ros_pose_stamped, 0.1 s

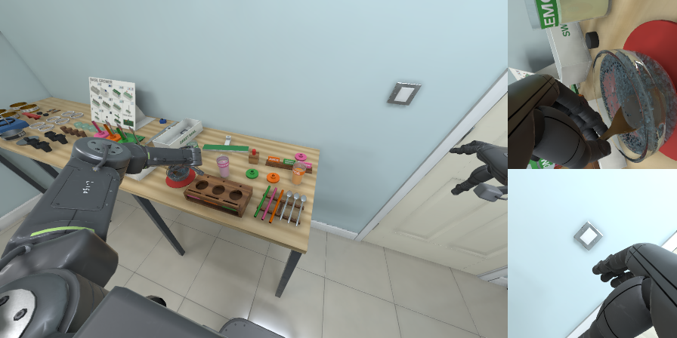R 547 -319 335, 53 0 -85, 85 0 53, 81, tips 13 -10 103, 18 89 104, 3 90 105, -11 90 102, -24 88 86. L 541 570 72, -41 67 -62, -86 -50 3, 3, tips 13 -29 105, 19 -45 105, 6 -44 105, -8 -36 47, -18 -35 43. Base. Head 19 43. Camera 131 28 601, 69 24 -68, 33 -95 0
right_pose: {position: {x: 0.5468, y: -0.3187, z: 0.3351}, orientation: {x: 0.681, y: 0.679, z: 0.194, w: 0.193}}
right_gripper: {position: 0.0806}
right_thumb: {thumb_x: 0.0126, thumb_y: -0.0104, thumb_z: 0.1033}
right_index: {index_x: 0.0177, index_y: 0.0890, index_z: 0.1043}
right_middle: {middle_x: 0.0033, middle_y: 0.0897, middle_z: 0.1053}
right_ring: {ring_x: -0.0105, ring_y: 0.0900, ring_z: 0.1022}
right_little: {little_x: -0.0237, little_y: 0.0879, little_z: 0.0857}
left_pose: {position: {x: 0.5405, y: 0.5698, z: 0.0721}, orientation: {x: -0.777, y: 0.454, z: 0.385, w: 0.204}}
left_gripper: {position: 0.0027}
left_thumb: {thumb_x: 0.0128, thumb_y: -0.0294, thumb_z: 0.1045}
left_index: {index_x: 0.0190, index_y: -0.0449, index_z: 0.1051}
left_middle: {middle_x: 0.0059, middle_y: -0.0444, middle_z: 0.1049}
left_ring: {ring_x: -0.0084, ring_y: -0.0360, ring_z: 0.0467}
left_little: {little_x: -0.0183, little_y: -0.0353, little_z: 0.0426}
base: {forward: 0.0000, left: 0.0000, turn_left: 0.000}
head: {pan: 0.333, tilt: 0.750}

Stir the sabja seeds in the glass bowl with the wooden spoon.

right_pose: {position: {x: 0.5478, y: -0.3192, z: 0.3343}, orientation: {x: 0.681, y: 0.679, z: 0.194, w: 0.193}}
right_thumb: {thumb_x: 0.0125, thumb_y: -0.0103, thumb_z: 0.1033}
right_index: {index_x: 0.0178, index_y: 0.0890, index_z: 0.1043}
right_middle: {middle_x: 0.0033, middle_y: 0.0896, middle_z: 0.1053}
right_ring: {ring_x: -0.0106, ring_y: 0.0899, ring_z: 0.1022}
left_pose: {position: {x: 0.5637, y: 0.5647, z: 0.0723}, orientation: {x: -0.777, y: 0.454, z: 0.386, w: 0.203}}
left_gripper: {position: 0.0000}
left_thumb: {thumb_x: 0.0148, thumb_y: -0.0455, thumb_z: 0.0985}
left_index: {index_x: 0.0174, index_y: -0.0360, index_z: 0.1013}
left_middle: {middle_x: 0.0047, middle_y: -0.0366, middle_z: 0.1009}
left_ring: {ring_x: -0.0085, ring_y: -0.0362, ring_z: 0.0464}
left_little: {little_x: -0.0180, little_y: -0.0353, little_z: 0.0426}
base: {forward: 0.0000, left: 0.0001, turn_left: 0.000}
